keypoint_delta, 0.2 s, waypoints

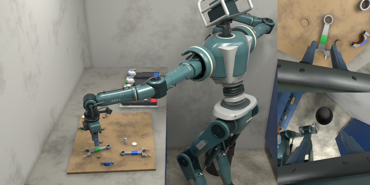R 508 842 2176, 0 100 1, 71 -1 71, 80. L -240 950 1278, 1 100 0, 34 0 -94, 35. Base. Camera 1025, -2 48 88, 100 4 0

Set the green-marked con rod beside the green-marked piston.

R500500500 L499501501499501500499501500 B500500500
